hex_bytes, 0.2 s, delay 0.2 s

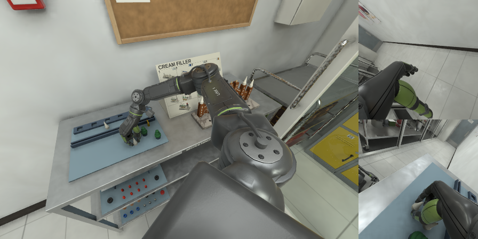R -216 545 378, 11 99 -12, -76 1 -65, 8, tips 15 30 125, 15 62 126, 6 43 74, -10 40 66, -22 39 59. L -492 313 -311, -1 100 0, 99 1 -10, 96, tips 15 12 123, 21 -106 124, 4 -106 125, -13 -107 122, -28 -104 102. Base. Head -52 46. Camera 568, 0 72 70, 100 0 0

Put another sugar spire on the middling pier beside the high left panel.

800800800800800800FFF80D83D7E080B7BE7E28037FE7E28018007DF8077FF7DF800800800800800800000800800800800800800800800800800800800800800800800800800800800
